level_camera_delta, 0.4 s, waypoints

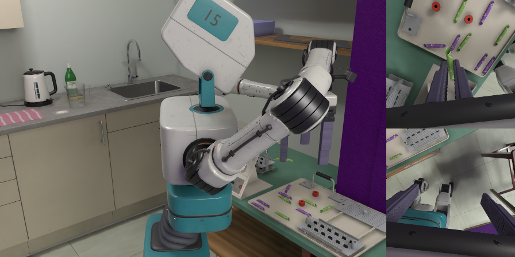R 312 415 968, 0 100 0, 6 0 -100, 128. L 347 649 1440, 1 100 -1, -32 0 -95, 12. Base. Camera 821, -1 34 94, 100 2 0

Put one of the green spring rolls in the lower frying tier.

R501501500500500500500 L489502603500469501499 B500500500
